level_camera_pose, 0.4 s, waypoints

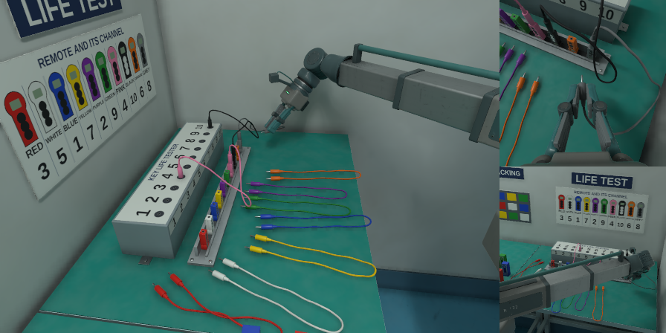R 51 445 934, -62 76 -19, -29 0 96, 11. Base. Camera 538, -2 53 85, 100 4 0
R513611484438576481471500596011 B500500500

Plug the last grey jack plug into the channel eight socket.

R502584480500600500454500589006
